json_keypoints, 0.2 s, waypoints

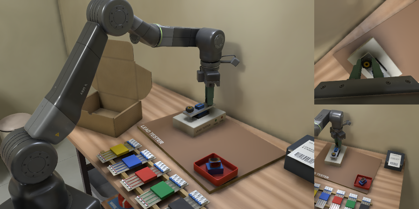R 644 -260 96, 0 0 -100, -81 -59 0, 25. Camera -302 -662 573, 75 50 -43, 54 -84 -5
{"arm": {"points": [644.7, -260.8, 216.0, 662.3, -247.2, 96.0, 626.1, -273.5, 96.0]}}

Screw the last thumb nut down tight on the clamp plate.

{"arm": {"points": [644.8, -260.8, 216.1, 659.9, -252.5, 96.1, 628.6, -267.9, 96.2]}}
